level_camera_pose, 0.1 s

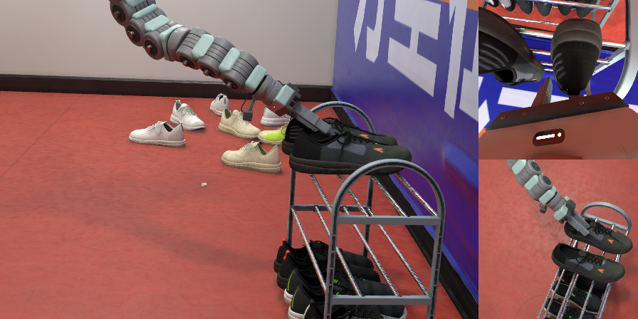R 222 438 1936, 84 55 -3, -19 34 92, 31. Camera 891, 1 26 97, 100 -4 0
R556609734584555497481534592031

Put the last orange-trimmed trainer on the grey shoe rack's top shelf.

R554608735584554497482534592032
